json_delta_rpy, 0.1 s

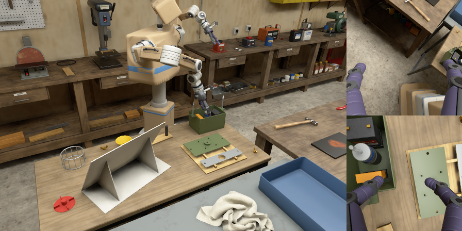R 411 -194 182, 31 16 -94, 62 -78 7, 69, tips 0 -43 146, 0 43 146. L 295 432 432, 65 -19 -73, -2 -97 24, 126, tips 0 75 146, 0 -74 147. Base. Camera 753 -1542 924, -33 81 -49, 92 39 1

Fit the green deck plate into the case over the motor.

{"right": {"position": {"x": -0.3, "y": -1.8, "z": -0.2}}, "left": {"position": {"x": -0.3, "y": -2.4, "z": 1.0}}, "base": {"forward": -5.0, "left": -21.0, "turn_left": 0.1}}
